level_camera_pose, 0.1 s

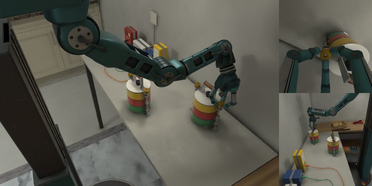R 335 683 699, -1 100 0, -49 0 87, 27, tips 0 -23 152, 19 11 151, -19 11 152. Base. Camera 860, -2 66 75, 100 4 0
R584671425499600500451500587027t500500500i500500500m500500500 B500500500

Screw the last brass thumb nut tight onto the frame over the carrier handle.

R584671424499600500416500554021t500504500i498499501m503499500
